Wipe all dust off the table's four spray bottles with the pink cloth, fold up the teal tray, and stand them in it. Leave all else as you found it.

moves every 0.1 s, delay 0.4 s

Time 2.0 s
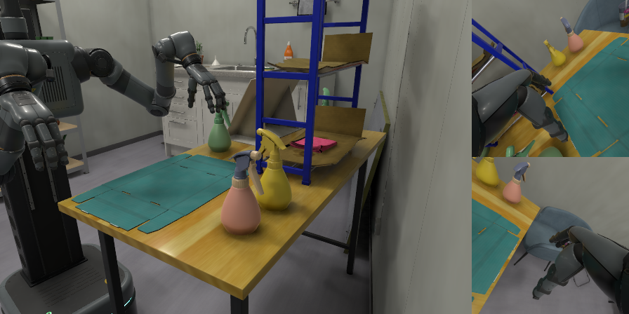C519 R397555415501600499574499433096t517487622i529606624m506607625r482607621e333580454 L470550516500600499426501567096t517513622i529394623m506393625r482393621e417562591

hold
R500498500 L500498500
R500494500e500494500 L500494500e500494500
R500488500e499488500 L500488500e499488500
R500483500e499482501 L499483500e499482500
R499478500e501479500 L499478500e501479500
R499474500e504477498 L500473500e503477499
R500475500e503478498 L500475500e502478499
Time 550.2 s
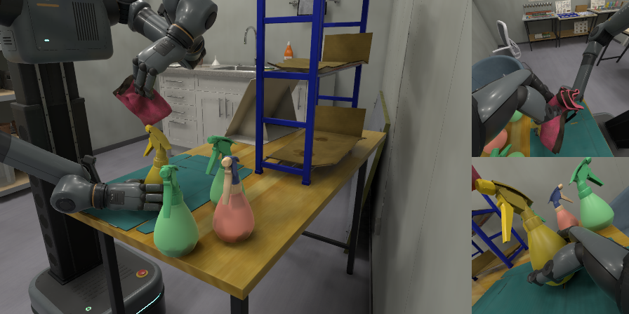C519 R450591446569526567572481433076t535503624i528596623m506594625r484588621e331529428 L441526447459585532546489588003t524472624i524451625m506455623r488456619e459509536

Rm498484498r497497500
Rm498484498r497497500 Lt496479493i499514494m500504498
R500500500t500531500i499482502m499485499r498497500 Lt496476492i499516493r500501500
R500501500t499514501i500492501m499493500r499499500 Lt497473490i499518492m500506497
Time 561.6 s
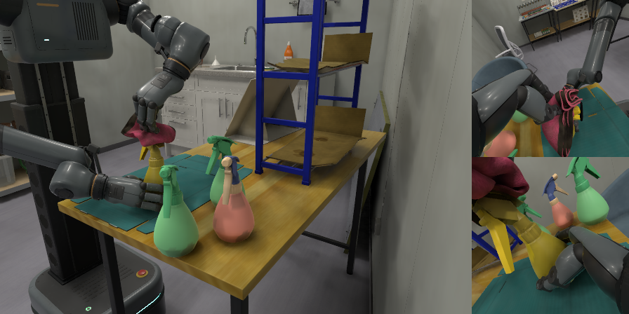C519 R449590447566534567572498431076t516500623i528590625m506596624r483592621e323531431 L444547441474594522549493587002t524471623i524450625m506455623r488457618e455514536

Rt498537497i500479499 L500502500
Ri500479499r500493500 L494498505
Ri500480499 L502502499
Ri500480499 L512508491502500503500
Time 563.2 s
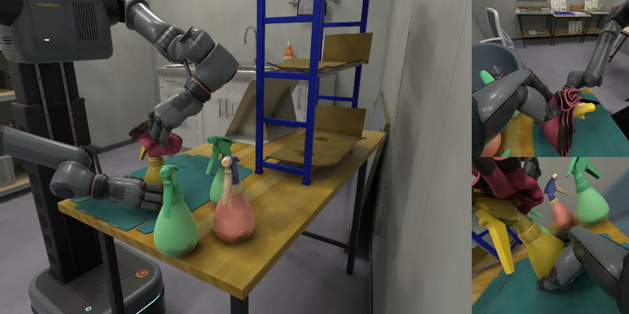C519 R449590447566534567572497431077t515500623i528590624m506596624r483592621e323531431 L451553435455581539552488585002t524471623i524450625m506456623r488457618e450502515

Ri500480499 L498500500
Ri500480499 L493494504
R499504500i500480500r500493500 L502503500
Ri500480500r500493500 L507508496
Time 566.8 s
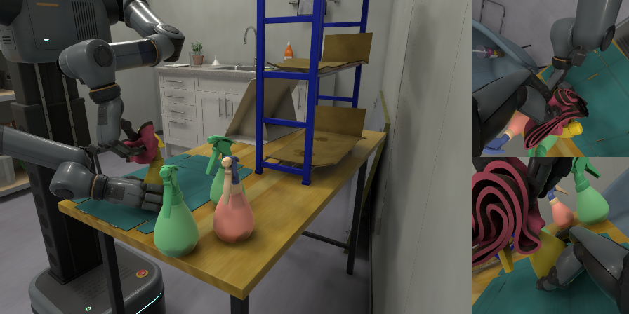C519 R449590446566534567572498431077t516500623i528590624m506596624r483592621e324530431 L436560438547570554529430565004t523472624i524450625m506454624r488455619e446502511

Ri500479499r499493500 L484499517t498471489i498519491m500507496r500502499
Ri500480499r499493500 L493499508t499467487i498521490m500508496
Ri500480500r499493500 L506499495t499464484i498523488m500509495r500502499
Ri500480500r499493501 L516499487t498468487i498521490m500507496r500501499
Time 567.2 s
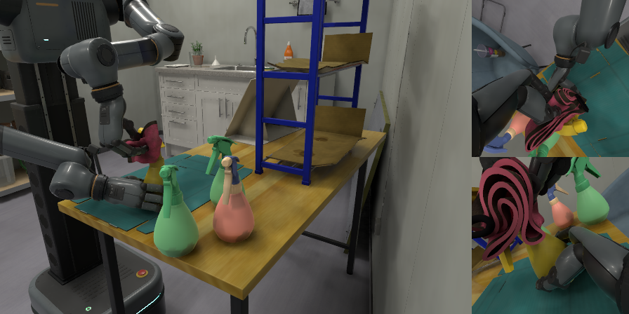C519 R450590446566534567572498431077t516500623i528590624m506596624r483591621e324530431 L435560438547570554529430565003t523472624i524450625m506454624r488455620e446502512

Ri500479500r499493501 L518498485t498472490i499518492m500506497
Ri500479499r499493500 L510498492t498469488i498519491m500507496
Ri500479499r499494500 L496499505t499466485i498521489m500508495
Ri500479499r499494500 L487499514t499464484i498522489
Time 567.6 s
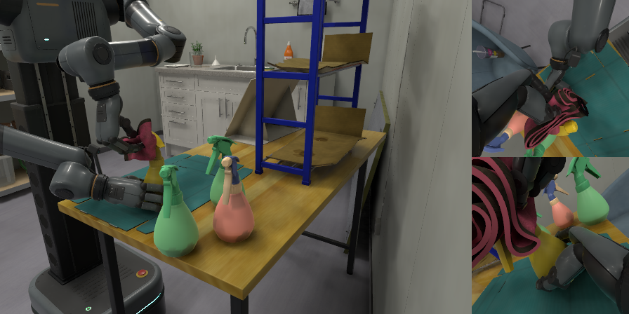C519 R450590446566534567572498431076t516500623i528590625m506596624r483592621e324530431 L435559439547570554529430565002t523472624i524451625m506455624r488457619e447503513

Ri500480499r499493500 L484499517
Ri500480499r499493500 L492498508
Ri500480500r499493500 L506499495
Ri500479500r499493501 L516499486t498468487i498521490m500507496
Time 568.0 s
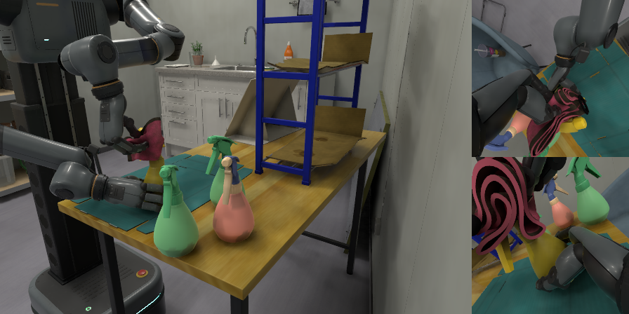C519 R450590446566534567572498431077t516500623i528590624m506596624r483592621e324530431 L436558438547570554529430565002t523471624i524450625m506455624r488457619e446501511

Ri500479500r499493501 L519499485t497473490i499518492m500506497r500499501
Ri500479499r499493500 L510498493t498469488i498520490m500507496
Ri500479499r499494500 L496499505t499466485i498522489m500508495r500501500
Ri500479499r499494500 L491499510t499464485
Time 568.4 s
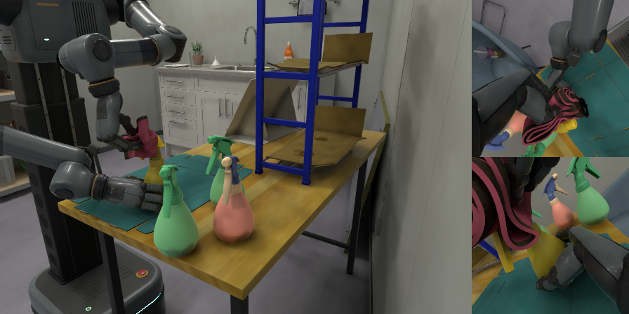C519 R450590446566534567572498431077t516500623i528591625m506596624r483592621e324530431 L436558438547570554529430565002t523471624i524450625m506455623r488457619e447502512

Ri500480499r499493500 Lt499465484
Ri500480500r499493500 Li498523488
Ri500480500r499493500 Lt498472489i498519491m500506496r500499500
Ri500480500r499493501 Lt498470488
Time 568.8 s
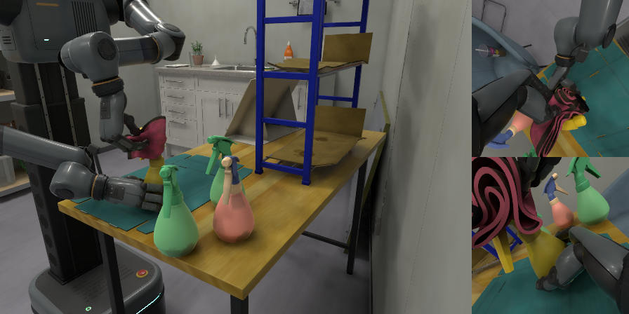C519 R450590447566534567572497431077t516500623i528590624m506596624r483592621e324530431 L436557439547570554529430565002t523471624i524450625m506455623r488457619e447502512

Ri500479499r499493501 Lt498468487i498521490m500507496
Ri500479499r499493500 L500499500t499466486i498522489m500508496
Ri500479499r499493500 L495489493499500501500t499465484i498523488m500509495r500501500e502488493
Ri500480500r499493500 L490475486497500503500e503480489
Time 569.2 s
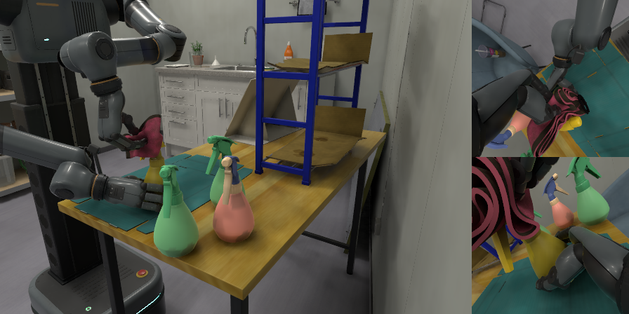C519 R450590446566534567572497431077t516500623i528590625m506596624r483592621e324530431 L436557439547570554529430565002t523471624i524450625m506454623r488457619e447502513

Ri500480500r499493500 L495467497490500510500e519491513
Ri500480499r499493500 L505465517481500518500t498470488i498520490m500507496
Ri500479499r499493500 L510467532475502521500t498472489i498519491r500499500
Ri500479499r499493500 L507471537472505521500t498469487i498522489
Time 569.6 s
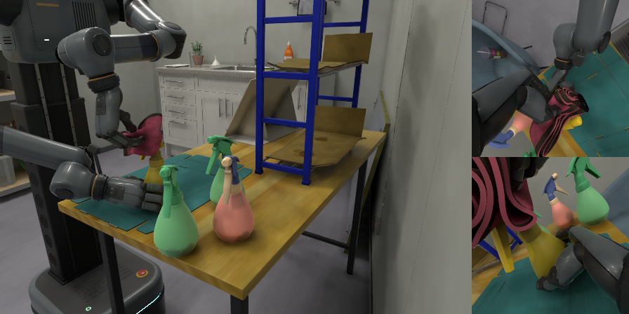C519 R450590446566534567572498431076t516500623i528590624m506596624r483592621e324531431 L434553437547571553529431566002t523471624i524450625m506455624r488457619e448500511

Ri500480500r499493500 L494477535470510517500t499466485i498524488m500509495r500500499
Ri500480500r499493500 L481484530470513513500m500509494r500501500
Ri500480500r499493500 L483491519479510507500
Ri500479499r499493501 L493497508491504503500
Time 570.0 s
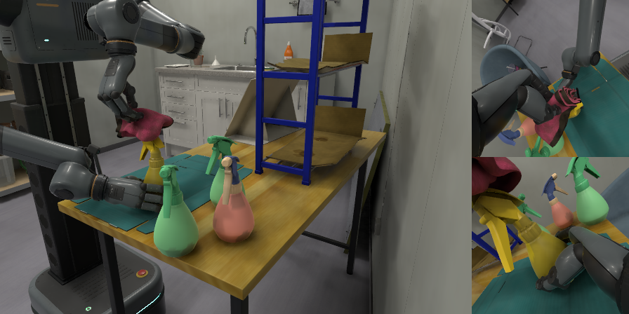C519 R449590446566534567572498431077t516500623i528590624m506596624r483592621e323531431 L435538446524595522547469582002t523470623i524449625m506454624r488457619e462504537

Ri500479499r499493501 Lt498468486i498524488
Ri500479500r499493501 Lt497475491i498520491m500507496r500499500
Ri500480500r499494500 Lt496483494i499516493m500505497r500498501
Ri501480500r499494500 Lt496486496i499514495m500504498r500497501
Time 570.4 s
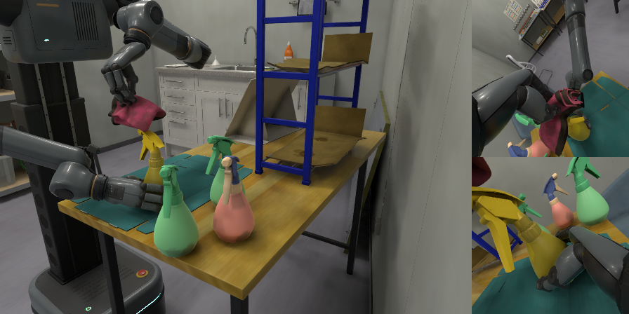C519 R449590446566534567572497431077t516500623i528591624m506596624r483592621e324531431 L429533453514598489560500580002t523469623i524448625m506453624r488457619e462511557

Ri500479499r499494500
Ri500479499r499493500 L501501499
Ri501479499r499493500 L501501499m500505497
Ri501479500r499493500
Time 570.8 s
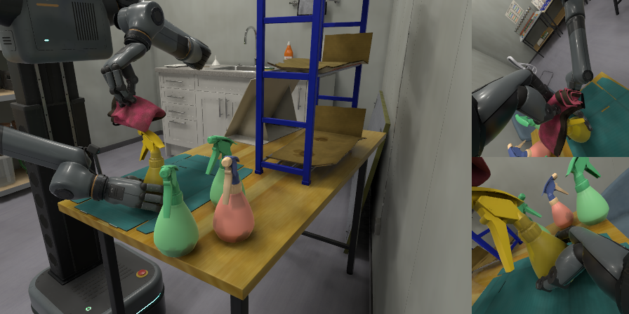C519 R449590446566534567572498431077t516500623i528591624m506596624r483592621e324531431 L428533453513599489560501580003t523470623i524448625m506453625r488456620e462512558

Ri501480500r499493500
Ri501480500r499493500
Ri501479499r499493500
Ri501479500r499493500
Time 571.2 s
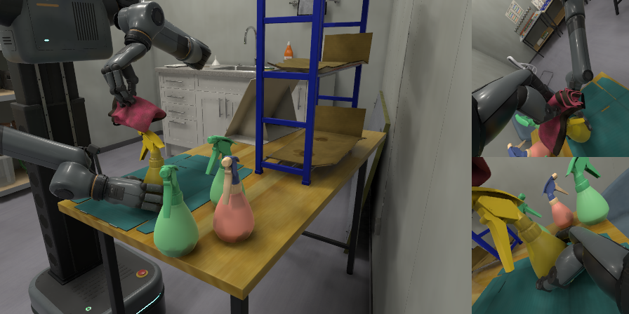C519 R449590446566534567572498431077t516500623i528590624m506596624r483592621e324531431 L429534453513599489560501580003t523471623i524448625m506453625r488454620e462512558

Ri501479500r499493500
Ri501479500r499493500
Ri501479499r499493501
Ri501479499r499493501
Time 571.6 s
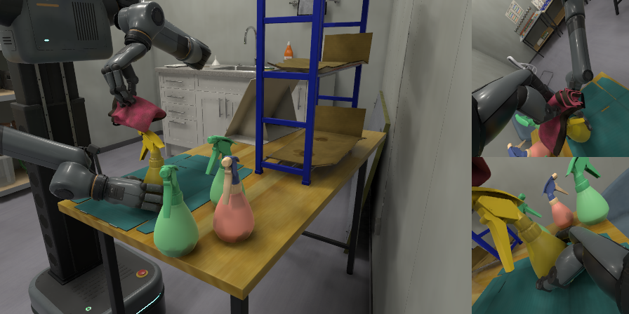C519 R449590446566534567572498431077t516500623i528591625m506596624r483592621e324531431 L429534453513599489560501580003t523471623i524448625m506453625r488454620e462512558

Ri501479499r499493500
Ri501480500r499494500
Ri501480500r499494500
Ri501480500r499493500
Ri501479500r499493500
Ri501479500r499493500
Ri501479499r499493500
Ri501479499r499493500
Ri501479499r499493500
Ri501480500r499493500
Ri501480500r499493501
Ri501480500r499493501
Ri501479500r499493500
Ri501479500r499494500
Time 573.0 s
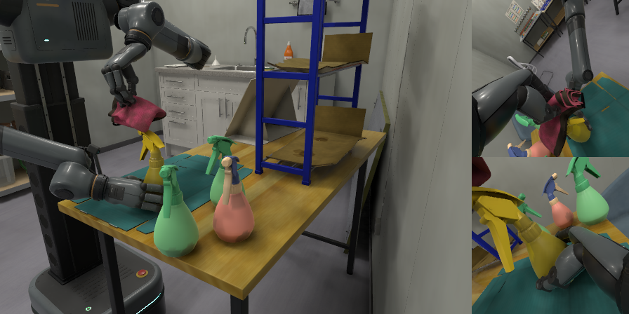C519 R449590446566534567572498431077t516500623i528590624m506596624r483592621e324531431 L429534453513599489560501580003t523471623i524448625m506453625r488454620e462512558

Ri501479499r499494500
Ri501479499r499493500
Ri501479499r499493500
Ri501480500r499493500
Ri501480500r499493500
Ri501480500r499493500
Ri501479500r499493500
Ri501479500r499493501
Ri501479500r499493501
Ri501479499r499493500
Ri501479499r499494500
Ri501479499r499494500
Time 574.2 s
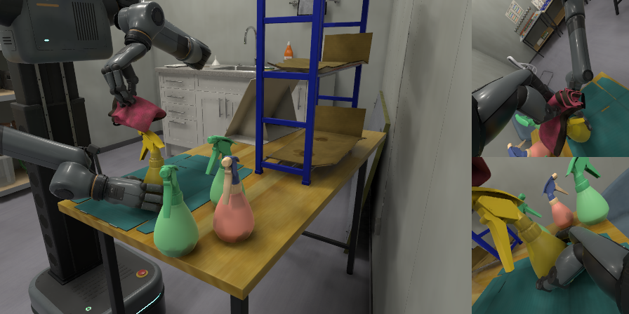C519 R449590446566534567572498431077t516500623i528591624m506596624r483592621e324531431 L429534453513599489560501580003t523471623i524448625m506453625r488454620e462512558

Ri501480500r499493500
Ri501480500r499493500
Ri501480500r499493500
Ri501479500r499493500
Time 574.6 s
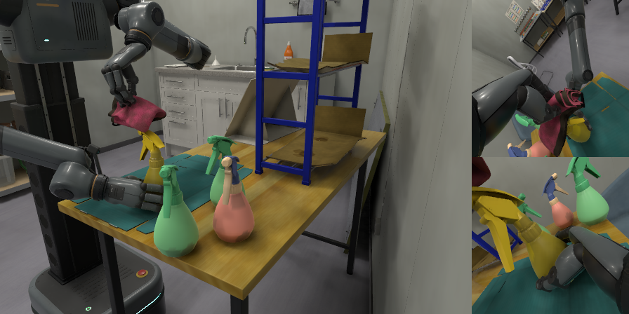C519 R449590446566534567572498431077t516500623i528591624m506596624r483592621e324531431 L429534453513599489560501580003t523471623i524448625m506453625r488454620e462512558

Ri501479500r499493500 L501501500
Ri501479500r499493500 L501505499
Ri501479499r499493500 L502509499
Ri501479499r499493501 L502514498
Ri501479499r499493501 L503517498
Ri501480500r499493500 L503517498
Ri501480500r499494500 L502515499
Ri501480500r498494500 L501511499
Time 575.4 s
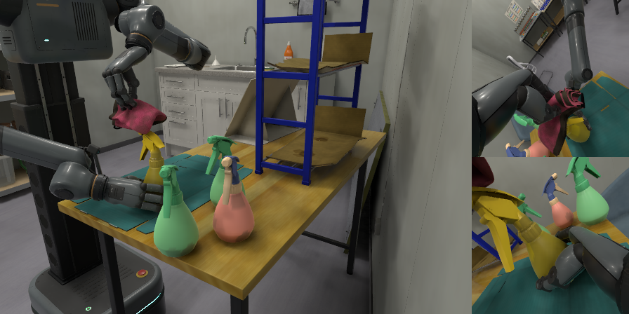C519 R449590446566534567572498431077t516500623i528590624m506596624r483592621e324531431 L429537453513599489560501580003t523471623i524448625m506453625r488454620e461513559

Ri501479500r499493500 L501508499
Ri501479500r499493500 L501504499
Ri501479500r499493500
Ri501479499r499493500
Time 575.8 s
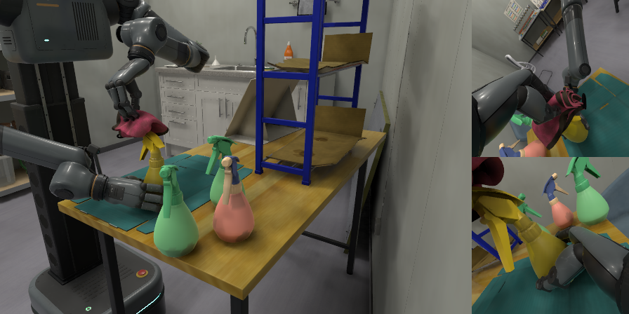C519 R449590446566534567572498431077t516500623i528591624m506596624r483592621e324531431 L430543452513599489560501580003t523471623i524448625m506453625r488454620e460514560

Ri501479499r499493500
Ri501479499r499493500
Ri501480500r499493500
Ri501480500r499493501
Ri501480500r499493501
Ri501480500r499493500
Ri501479500r498494500
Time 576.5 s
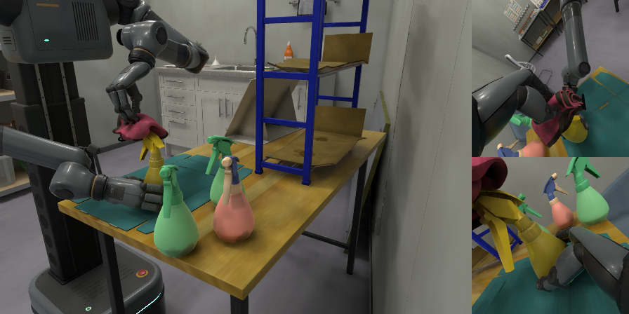C519 R449590446566534567572498431077t516500623i528590624m506596624r483592621e324531431 L430544452513599489560501580003t523471623i524448625m506453625r488454620e459515560

Ri501479500r498494500
Ri501479500r498493500
Ri501479499r498493500
Ri501479499r498493500
Ri501480500r498493500
Ri501480500r498493500
Ri501480500r498493500
Ri501480500r498493501
Ri501480500r498493501
Ri501479500r498493500
Ri501479500r498494500
Ri501479500r498494500
Ri501480499r498493500
Ri501479499r498493500
Ri501480500r498493500
Ri501480500m499485500r498493500
Ri501480500m499485500r498493500
Ri501480500m499485500r498493501
Ri501479499m499485499r498493501
Ri501479499m499485499r498493500
Ri501479499m499485499r498494500
Ri502480499m499485499r498494500
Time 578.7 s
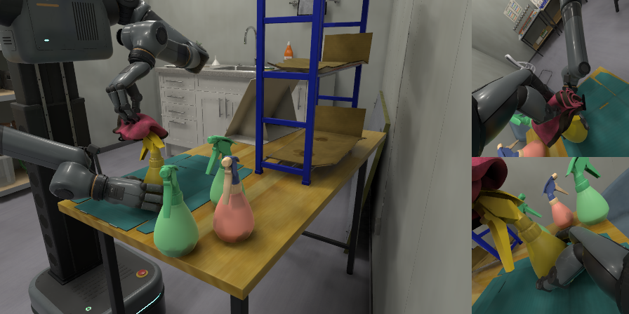C519 R449590446566534567572498431077t516500623i528591624m506596625r483592621e324531431 L430544452513599489560501580003t523471623i524448625m506453625r488454620e459515560

Ri502480499m499485499r498493500
Ri502480499m499485499r498493500
Ri502480500r498493500
Ri502480500r498493500
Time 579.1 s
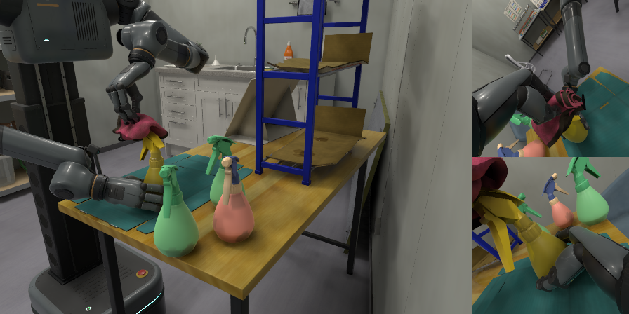C519 R449590446566534567572498431077t516500623i528590624m506596625r483592621e324531431 L430544452513599489560501580003t523471623i524448625m506453625r488454620e459515560

Ri502480500r498493500
Ri502480499m499485499r498493501 L501502499
Ri502480499m499485499r498493501
Ri502480500r498493500 L500503499
Ri502480500r498494500 L500503500
Ri502480500r498494500 L501503500
Ri502480499m499485499r498493500 L501503499
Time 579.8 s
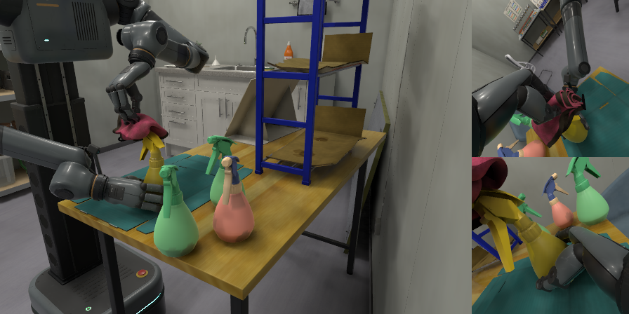C519 R449590446566534567572498431077t516500623i528590624m506596625r483592621e324531431 L430545452513599489560501580003t523471623i524448625m506453625r488454620e459515560

Ri502480499m499485499r498493500 L501503499
Ri502480499m499485499r498493500 L501503499
Ri502480500r498493500 L501503500
Ri502480500r498493501 L501503500
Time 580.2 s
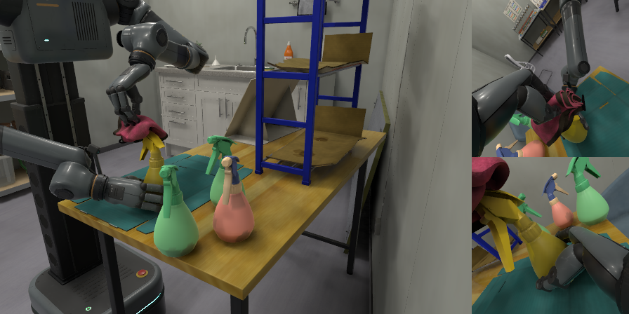C519 R449590446566534567572498431077t516500623i528591624m506596625r483592621e324531431 L430546452513599489560501580003t523471623i524448625m506453625r488454620e459516560

Ri502480500r498493501
Ri502480500r498493500 L501502499
Rt498537497i502479499m499485499r498494500
Ri502479499m499485499r498494500 L501502499
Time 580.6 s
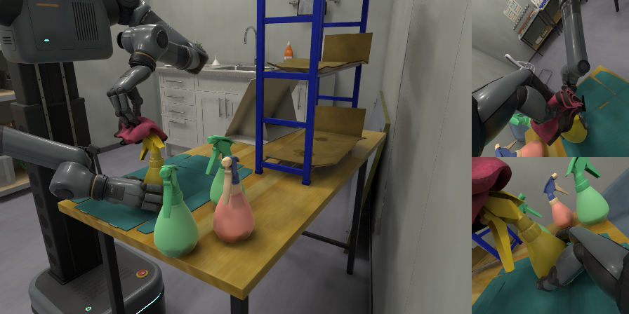C519 R449590446566534567572498431077t516500623i528591624m506596625r483592621e324531431 L430547452513599489560501580003t523471623i524448625m506453624r488455620e459516560

Ri502480499m499485499r498493500 Lt496483495i499515494
Ri502480500r498493500 Lt497479493i499517493m500506497
Ri502480500r498493500 Lt497475491i498519492m500507496r500501500
Ri502480500r498493501 Lt498472489i498521490m500508495
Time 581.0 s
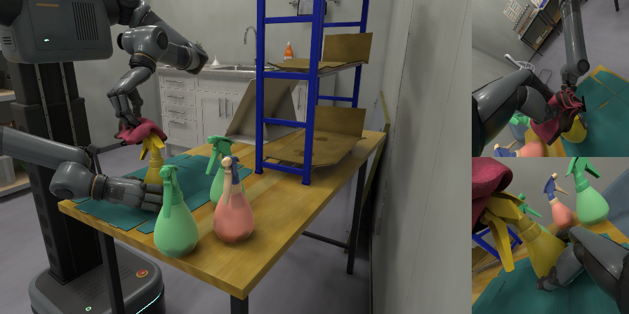C519 R449590446566534567572498431077t516500623i528590624m506596625r483592621e324531431 L431548451513599489560501580003t523471623i524448625m506453624r488455620e459516560

Ri502479499m499485499r498493501 Lt499467486i498523488m500509494r500502499
Ri502479499m499485499r498493500 Lt499466485i498524488m500510494r500502499
Ri502480499m499485499r498494500 L501502500
Ri502480500r498494500 L501503499
Ri502480500r498493500
Ri502480500r498493500
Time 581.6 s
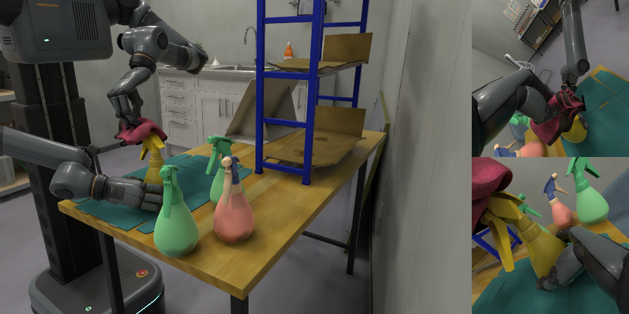C519 R449590446566534567572498431077t516500623i528591624m506596625r483592621e324531431 L431548451513599489560501580002t523470623i524448625m506454624r488456619e459516560

Ri502479499m499485499r498493500 L501502500
Ri502479499m499485499r498493500 L502503500
Ri502479499m499485499r498493501 L502503501
Ri502480500r498493501
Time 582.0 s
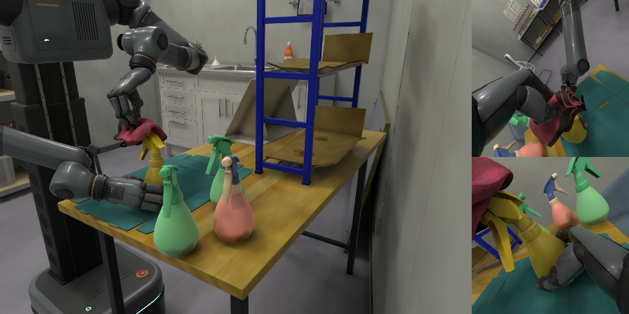C519 R449590446566534567572498431077t516500623i528591624m506596625r483592621e324531431 L430548451513599489560501580002t523469623i524448625m506454624r488457619e459516560

Ri502480500r498493500 L503503501
Ri502480500r498494500 L504503501
Ri502479499m499485499r498494500
Ri502479499m499485499r498493500 L504503501
Ri502479499m499485499r498493500 L504503502
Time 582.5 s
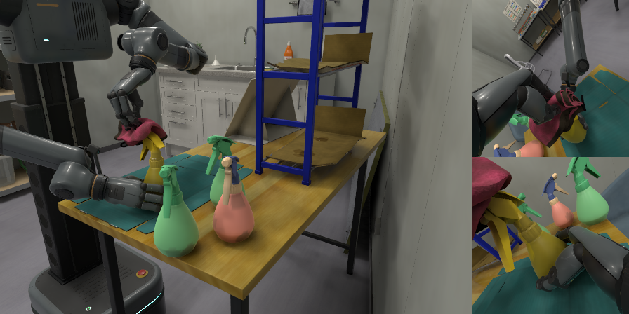C519 R449590446566534567572498431077t516500623i528591624m506596625r483592621e324531431 L430548452513598489560501580002t523469623i524448625m506454624r488457619e459516560

Ri502480500r498493500
Ri502480500r498493501 L504504501
Ri502480500r498493501 L504504502
Ri502479499m499485499r498493501 L504504502
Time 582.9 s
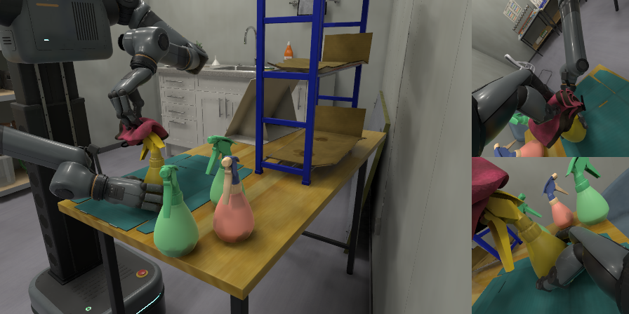C519 R450590446566534567572498431077t516500623i528591624m506596625r483592621e324531431 L431548452513598489560501580002t523469623i524448625m506454624r488458618e459516561

Ri502479499m499485499r498493500
Ri502479499m499485499r498494500
Ri502480500r498494500
Ri502480500r498493500
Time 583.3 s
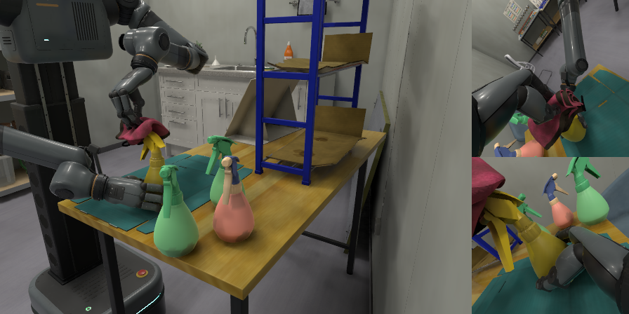C519 R450590446566534567572498431077t516501623i528591624m506597625r483592621e324531431 L431548453513598488560501580002t523469623i524448625m506453624r488457619e459516562

Ri502480500r498493500 L504504501
Ri502479499m499485499r498493501 L504502501
Ri502479499m499485499r498493501 L503500501
Ri502479499m499485499r498493501 L502495501
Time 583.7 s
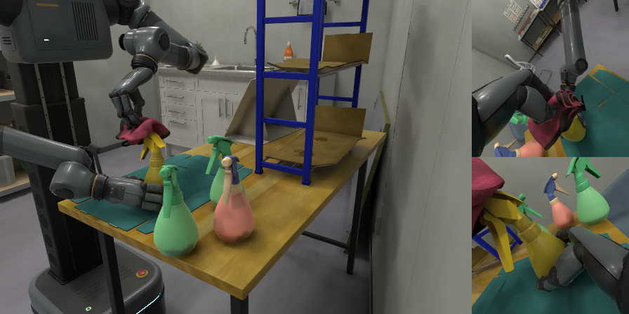C519 R450590446566534567572498431077t516501623i528591624m506596624r483592621e324531431 L431548453513598488560501580002t523469623i524448625m506453624r488457619e459516562

Ri502480500m499485500r498493500 L501489501
Ri502480500m499485500r498494500 L500483501
Ri502480500r498494500 L498478502t498472489i498522490m500508495r500499500
Ri502479499m499485499r498493500 L497477502t497479493i499518493m500506497r500498501
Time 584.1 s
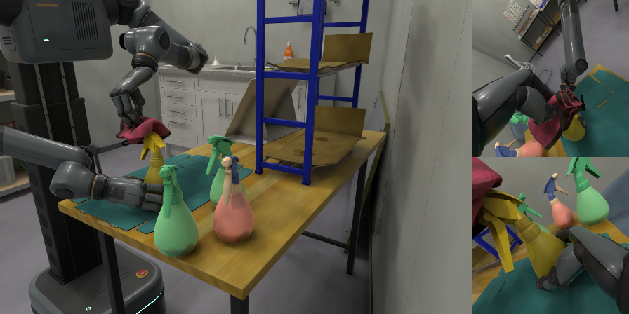C519 R450590446566534567572498431076t516501623i528590624m506596624r483592621e324531431 L431547453513598489560501580002t523469623i524448625m506453624r488457619e459516562

Ri502479499m499485499r498493500 L497479502t496485496i499514495m500504498r500497501
Ri502479499m499485499r498493500 L499486501t496482494i499516493m500505497r500499501
Ri502480500m499485499r498493500 Lt497477492i499517492m500507496
Ri502480500m499485499r498493500 Lt496482495i499515494m500505497
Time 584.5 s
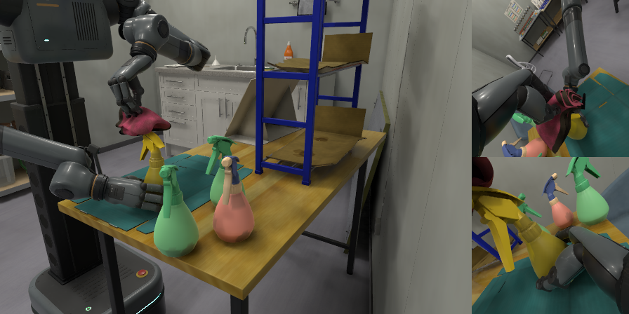C519 R449590446566534567572498431077t516501623i528591624m506596625r483592621e323531431 L431539454513599489560501580002t523470623i524448625m506453624r488457619e461513562

Ri502480500m499485499r498493500 L500500499t496485495i499514494
Ri502479499m499485499r498493501 L500500499r500499500
Ri502479499m499485499r498493501 Lt496484495
Ri502479499m499485499r498493500
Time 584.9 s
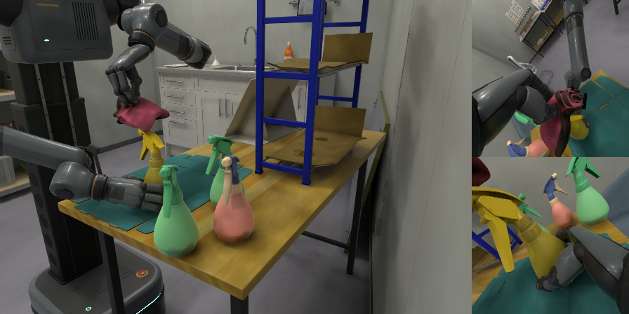C519 R450590446566534567572498431077t516500623i528591624m506596625r483592621e324531431 L430535455513599489560501580003t523470623i524448625m506453624r488455620e462511561

Ri502480500m499485499r498494500 L499504500498500498500
Ri502480500m499485499r498494500 L497508501495501495500
Ri502480500m499485499r498493500 L495513502493501492500
Ri502479499m499485499r498493500 L493517502491500489500
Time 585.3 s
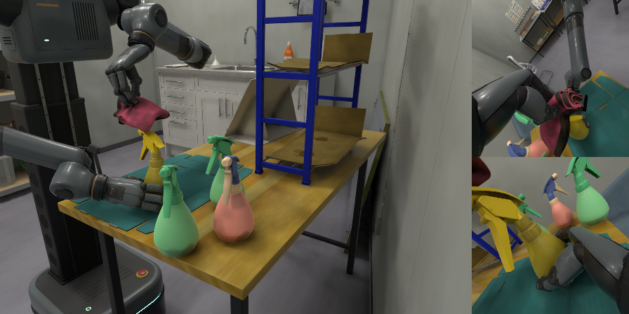C519 R450590446566534567572498431076t516500623i528590624m506596625r483592621e324531431 L430534455513599489560501580003t522471623i524449625m506453624r488455620e462511561

Ri502479499m499485499r498493500 L494518501492500490500t497482495i499514494
Ri502479499m499485499r498493500 L496516500494500493500t497479493i499516493m500506497r500501500
Ri502480500m499485499r498493501 L500516498496500496500t498475491i498519492m500507496
Ri502480500m499485499r498493501 L504516496t497481494i499516494m500506497
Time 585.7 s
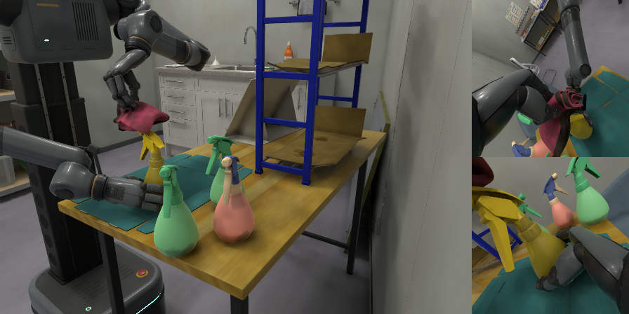C519 R450590446566534567572498431077t516500623i528591624m506596625r483592621e324531431 L429540455524595480560502580003t522471623i524449625m506453624r488454620e459515565

Ri502480500m499485499r498493500 L504513496t497484495i499514494m500505497
Ri502479499m499485499r497494500 L503509497r500499500
Ri502479499m499485499r498494500 L502505499
Ri502480499m499485499r498493500
